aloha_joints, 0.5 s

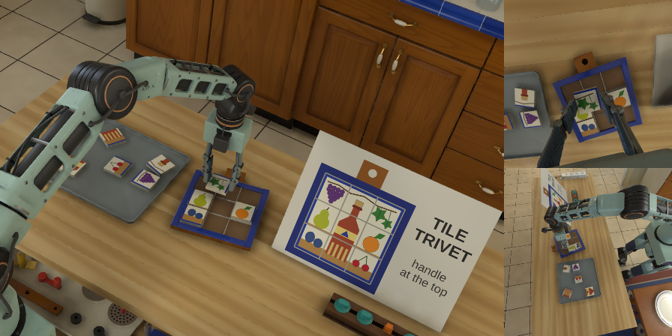R joints -6 63 -24 58 24 64 -30, 679 -59 75, -1 0 -100, 24 -97 0, 51. Torso joints 421. Base. Camera -316 -600 1223, 65 30 -70, 54 -83 14
[-0.108, 1.093, -0.421, 1.016, 0.412, 1.116, -0.532, 0.37, 0.421, 0.000, 0.000, 0.000]

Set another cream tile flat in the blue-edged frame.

[0.067, 1.315, -0.392, 0.579, 0.392, 1.287, -0.613, 0.34, 0.421, 0.000, 0.000, 0.000]
